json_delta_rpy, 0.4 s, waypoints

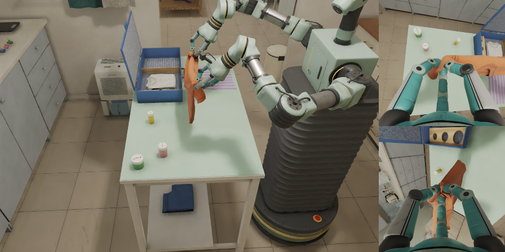R 632 -139 1175, 55 5 -83, -76 44 -48, 4, tips 0 -11 148, 10 5 148, -8 4 149. L 633 130 1174, 67 -12 -73, 38 -79 48, 0, tips 0 8 147, 8 -5 149, -7 0 148. Base. Camera 713 1149 1855, -3 -75 -66, -100 5 -1

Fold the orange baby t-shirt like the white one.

{"right": {"position": {"x": 19.6, "y": -0.2, "z": 15.1}, "rotation": {"roll": 0.2, "pitch": -1.8, "yaw": 0.0}, "thumb": {"thumb_x": 0.0, "thumb_y": 16.0, "thumb_z": -8.9}, "index": {"index_x": -18.7, "index_y": -10.6, "index_z": -11.8}, "middle": {"middle_x": 20.6, "middle_y": -11.5, "middle_z": -13.2}}, "left": {"position": {"x": 19.6, "y": 0.6, "z": 15.5}, "rotation": {"roll": -0.4, "pitch": -1.3, "yaw": 0.0}, "grip": 0.05, "thumb": {"thumb_x": 0.0, "thumb_y": -14.5, "thumb_z": -8.0}, "index": {"index_x": -21.0, "index_y": 12.0, "index_z": -13.1}, "middle": {"middle_x": 19.5, "middle_y": 7.5, "middle_z": -12.5}}, "base": {"forward": 0.0, "left": -0.1, "turn_left": 0.0}}
